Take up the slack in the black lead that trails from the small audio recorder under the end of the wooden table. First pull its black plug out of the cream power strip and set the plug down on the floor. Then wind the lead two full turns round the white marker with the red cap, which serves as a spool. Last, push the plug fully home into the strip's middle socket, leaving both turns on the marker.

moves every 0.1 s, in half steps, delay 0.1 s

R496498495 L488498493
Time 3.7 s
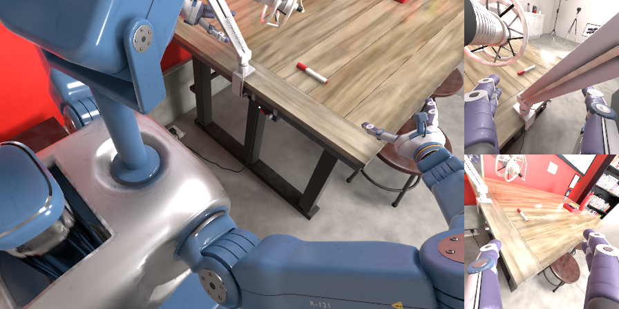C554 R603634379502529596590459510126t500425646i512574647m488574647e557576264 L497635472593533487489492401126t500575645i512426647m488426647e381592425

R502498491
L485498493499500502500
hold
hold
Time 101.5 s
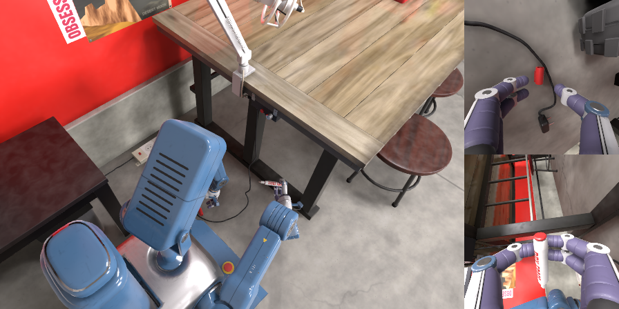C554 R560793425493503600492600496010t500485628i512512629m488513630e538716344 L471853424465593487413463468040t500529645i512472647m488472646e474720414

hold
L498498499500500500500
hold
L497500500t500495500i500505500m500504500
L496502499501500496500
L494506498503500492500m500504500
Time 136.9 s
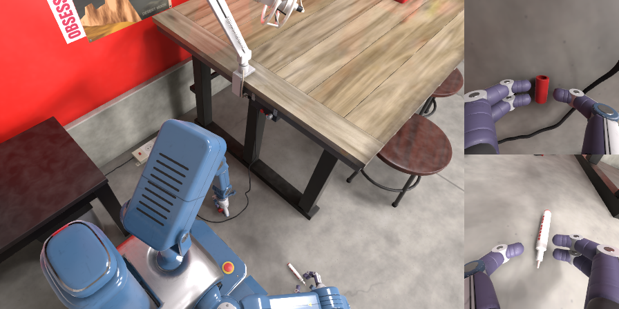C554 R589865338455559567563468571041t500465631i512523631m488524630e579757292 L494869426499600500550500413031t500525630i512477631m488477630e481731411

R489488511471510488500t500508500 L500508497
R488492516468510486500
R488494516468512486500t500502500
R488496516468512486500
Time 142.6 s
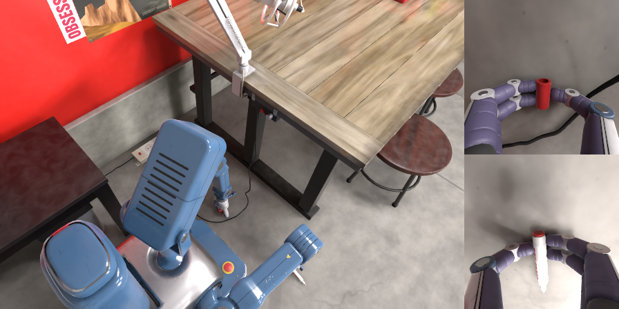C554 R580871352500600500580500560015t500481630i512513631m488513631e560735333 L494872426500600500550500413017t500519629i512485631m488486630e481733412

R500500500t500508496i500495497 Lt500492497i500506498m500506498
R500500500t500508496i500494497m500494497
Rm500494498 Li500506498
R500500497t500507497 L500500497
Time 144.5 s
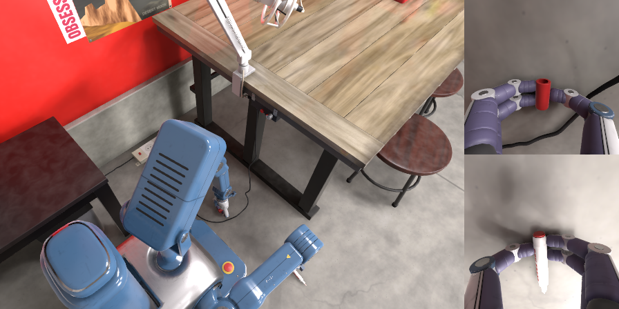C554 R580872352501600500580500560013t500483629i512513630m488513630e560736333 L494872426500600500550500413014t500518629i512486630m488486630e481734412

R498498499t500520487i500483490m500483490 Lt500480487i500517490m500517490
R498494499t500520487 L500494497t500480487i500517490m500518490
R501492498 L500490497t500480487i500516492m500516492
R501488498i500483491 L500488497
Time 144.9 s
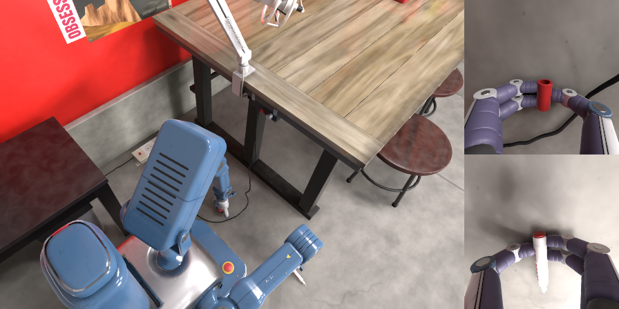C554 R580871352500600500580500560011t500484629i512512630m488512629e560735333 L495871426500600500550500413008t500515628i512489629m488489629e481733412

R498486499 L498486496
R498484499 L498484496
R500488500 L500488497t500484491i500518489m500518489
hold
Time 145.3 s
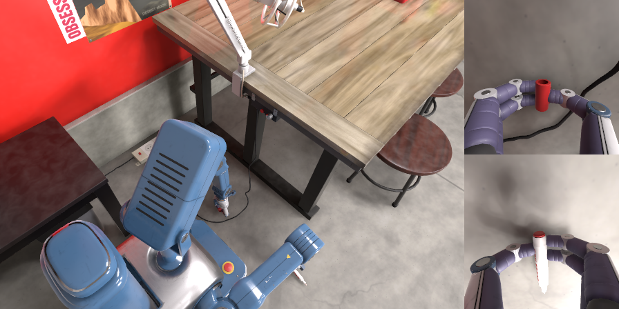C554 R580869352500600500580500560011t500484629i512512630m488512629e560733332 L494869426500600500550500413009t500513626i512487632m488487631e481731411

Lt500484492i500521486m500520486
hold
Lt500485493i500519487m500519487
L500502497t500488496i500516490m500516490
L500508497t500490497i500515490m500514491
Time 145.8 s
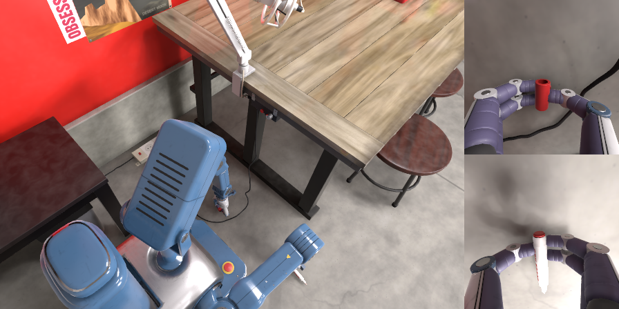C554 R580869352500600500580500560011t500484629i512512630m488512629e560733332 L494868426500600500550500413009t500513626i512487632m488487631e481730411

L500510497t500491498i500514491
L500508497t500492499i500513492m500512492
L500504497t500493499i500512492
Lt500494499i500511493m500511493
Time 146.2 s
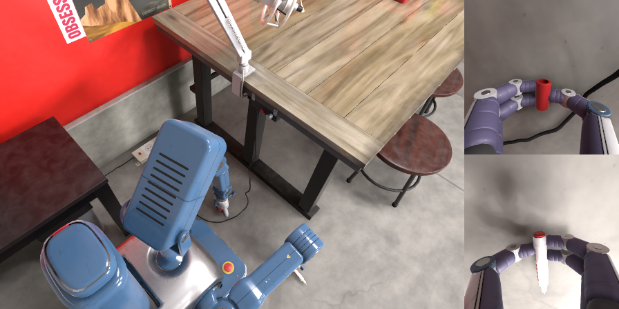C554 R580869352500600500580500560011t500484629i512512630m488512629e560733332 L494871426500600500550500413010t500514628i512488632m488488631e481732412

Lt500494498i500509494m500509494
Lt500493498m500509495
Lt500492497i500509495
hold
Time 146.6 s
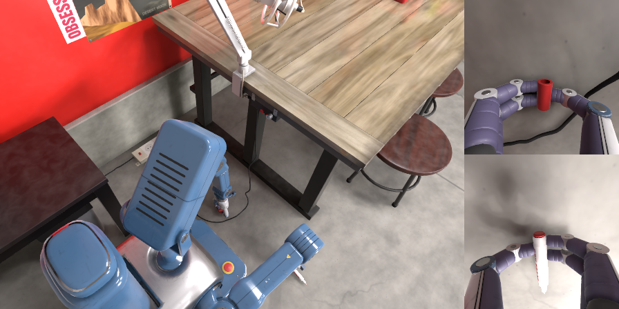C554 R580869352500600500580500560011t500484629i512512630m488512629e560733332 L494871426500600500550500413010t500515629i512489630m488489630e481733412

L500498497t500494498i500507497m500507497
L500500497t500498499i500502499m500502499
L500504497t500501500i500499500m500499500
Lt500503500i500497500m500497500
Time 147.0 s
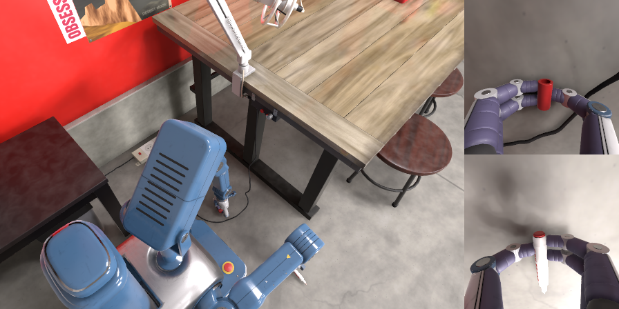C554 R580869352500600500580500560011t500484629i512512630m488512629e560733332 L494871426500600500550500413011t500516630i512489631m488489630e481733412

Lt500505500i500495500m500495500
Lt500510501i500489500m500489500
Lt500510501i500491500m500491500
Lt500509500m500494500
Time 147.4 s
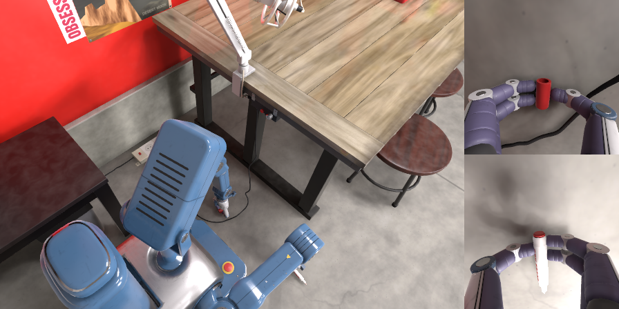C554 R580869352500600500580500560011t500484629i512512630m488512629e560733332 L494872426500600500550500413027t500524630i512480631m488480631e481733412

Lt500506500
Lt500504499
Lt500501499
Lt500497500
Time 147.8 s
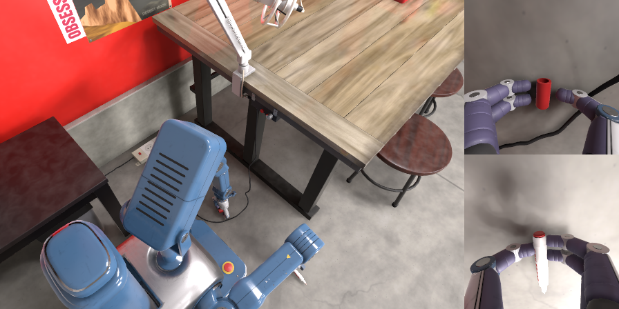C554 R580869352500600500580500560011t500484629i512512630m488512629e560733332 L494872426500600500550500413035t500529629i512477631m488478631e481733412

Lt500495500
Lt500495501
hold
Ri500483489 Lt500495500i500505500m500505500
hold
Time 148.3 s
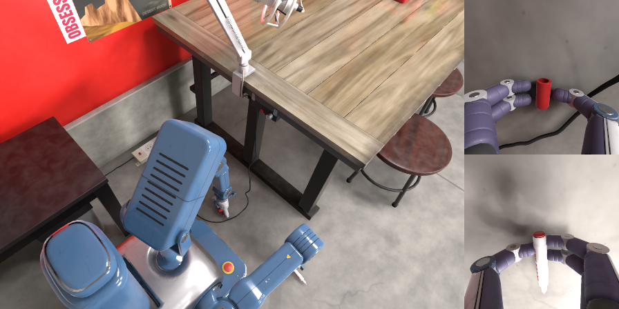C554 R580869352500600500580500560011t500484629i512512630m488512629e560733332 L494872426500600500550500413030t500524630i512477631m488478631e481733412

L500496497t500496500i500505500m500505500
Lt500497500i500505500m500505500
Lt500497500i500505500m500505500
Lt500497500i500505500m500505500
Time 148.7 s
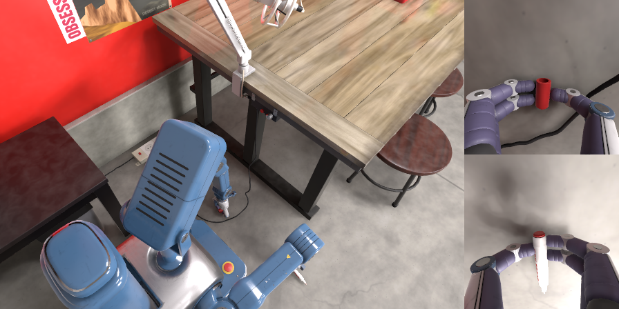C554 R580869352500600500580500560011t500484629i512512630m488512629e560733332 L494871426500600500550500413020t500520630i512483631m488483631e481733412

Lt500501500i500505500m500501500
Lt500497498i500502499m500502499
Lt500493496i500505497m500505497
Lt500489494i500506496m500508496
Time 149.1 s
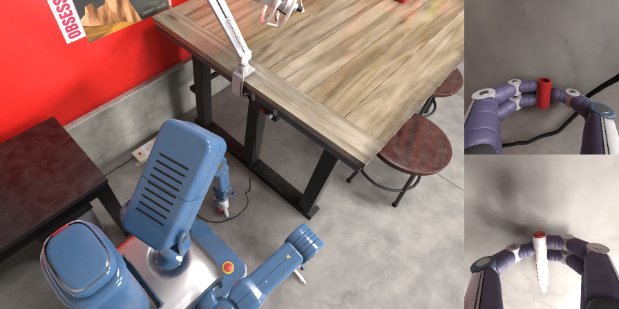C554 R580869352500600500580500560011t500484629i512512630m488512629e560733332 L494871426500600500550500413017t500520630i512486631m488486631e481733412

Lm500507496
Lt500490495i500508496m500509496
Lt500490495
Lm500508497
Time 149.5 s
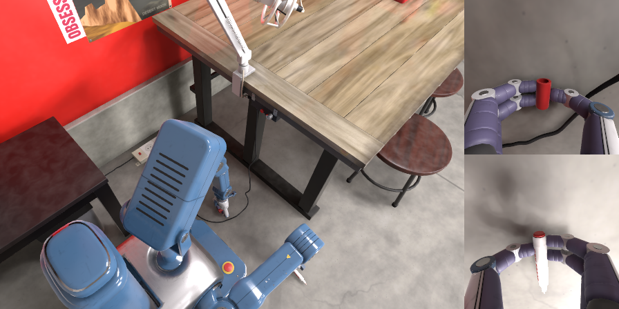C554 R580869352500600500580500560011t500484629i512512630m488512629e560733332 L494871426500600500550500413014t500518629i512487630m488487630e481733412

hold
hold
hold
hold
hold
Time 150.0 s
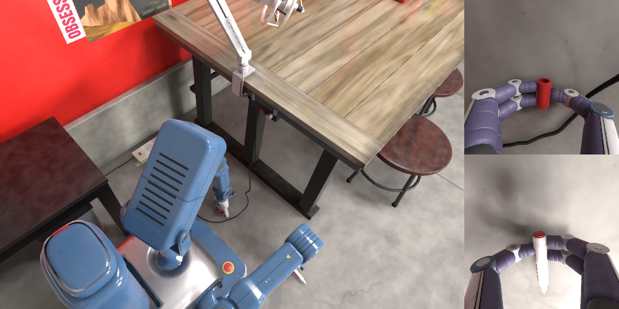C554 R580869352500600500580500560011t500484629i512512630m488512629e560733332 L494871426500600500550500413014t500518629i512487630m488487630e481733412

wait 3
R500478497 L500488497
R500458500 L500480497
R498438506500504503500 L500470497
R493428515499510507500 L498464496
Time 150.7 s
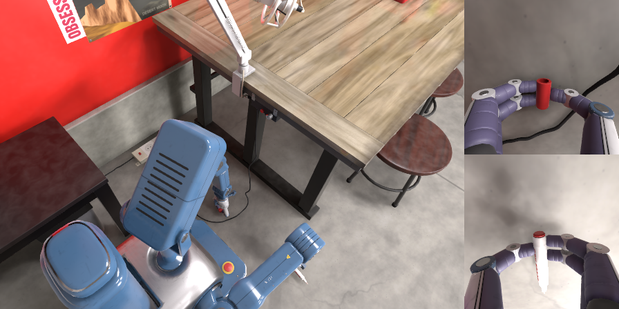C554 R580863352500600500580500559011t500484629i512512630m488512629e559729331 L494869426500600500550500413014t500518629i512487630m488487630e481731411

R484426533500518513500 L500456497
R475438549502522520500 L500454497498500499500
R472446556507524523500 L501452496496500499500
R469450557509526525500 L504452495496500499500
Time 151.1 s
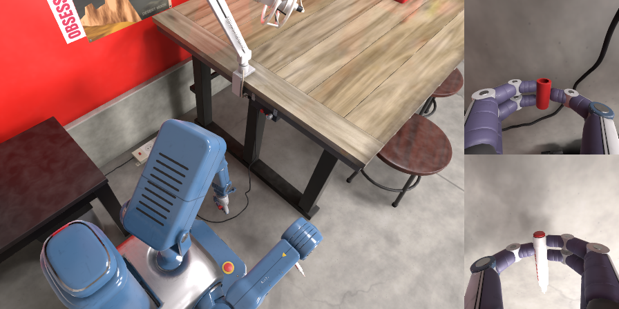C554 R576849360490599502587508548011t500484629i512512630m488512629e554719331 L494860426500600500550500414014t500518629i512487630m488487630e480724409

R468454554510526526500 L507452491491500498500
R471460551512524527500 L510454487487500497500
R473464545512524527500 L511458486485502496500
R474468540512524524500 L514458485484502495500
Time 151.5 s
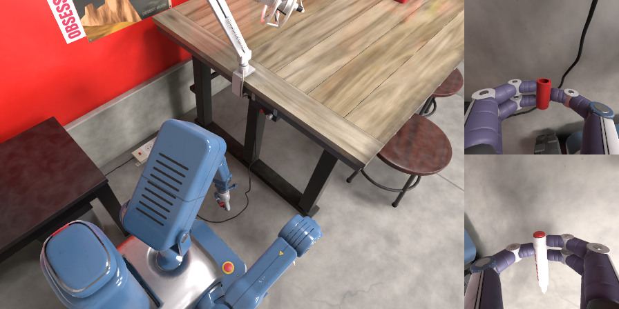C554 R568839373471595513592524531011t500484629i512512630m488512629e551715332 L497849424502600491550491414014t500518629i512487630m488487630e476714407

R475468539512524524500 L514460485484500495500
R478468538512524527500 L514460485485500493500
R480470535510524526500 L512462484485500493500
R479472534510526526500 L512462484483500492500
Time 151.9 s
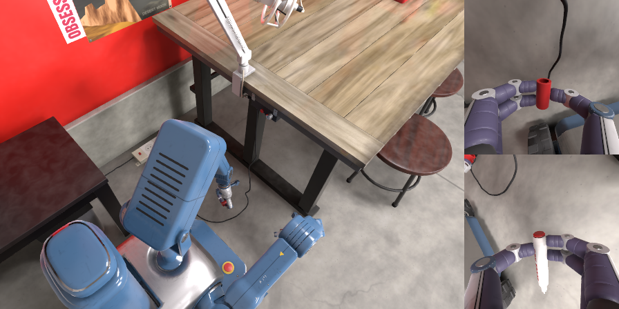C554 R563832381458587526591539516011t500484629i512512630m488512629e552715331 L500841421506598480549480415014t500518629i512487630m488487630e472709407

R480472532510524526500 L512466484486500492500
R483472532509524527500 L512466484486502492500
R484472531509524527500 L511466486486502492500
R483472532509524527500 L511466486485500491500
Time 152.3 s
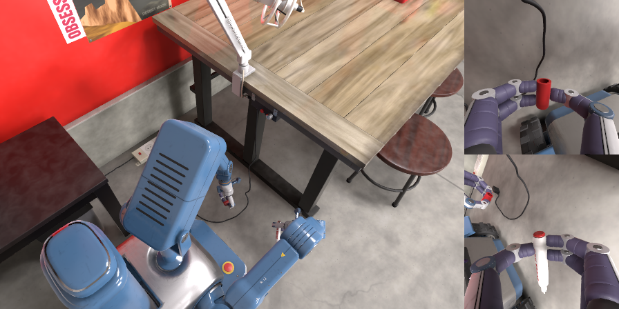C554 R559827388449577538584553505011t500484629i512512630m488512629e553716331 L502835418511595471547470417014t500518629i512487630m488487630e469706407

R483472532508522526500 L509466485485500491500
R483472532508522526500 L509466485486500492500
R483470532509522527500 L509466485486500492500
R481470531509522527500 L509466485486500492500
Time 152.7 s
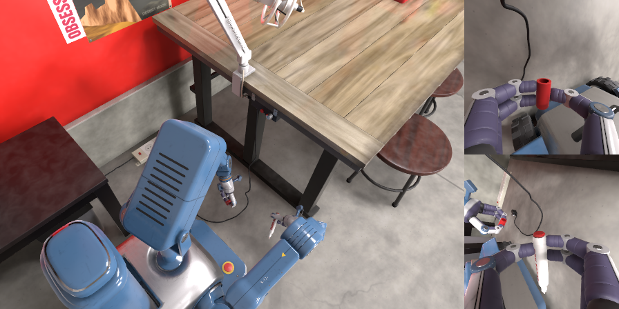C554 R556821395443564551572569495011t500484629i512512630m488512629e554717331 L505828415517591462545458421014t500518629i512487630m488487630e465703408

R481470534508522529500 L511466483485500491500
R481472534508520526500 L511466483486500492500
R481470534508520529500 L509466485486500492500
R481468534508522529500 L508464483487500490500
